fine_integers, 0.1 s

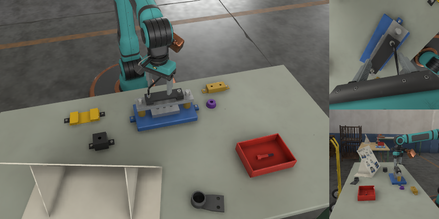R 633 -30 153, 0 0 -100, -80 -59 0, 72. Base. Camera 1307 -265 810, -63 23 -74, 37 93 -3
63273,-3039,15259,28029,-14158,-17,7192,0,0,0

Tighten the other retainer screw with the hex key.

64486,-2583,15257,27316,-15643,31,7592,14,10,3
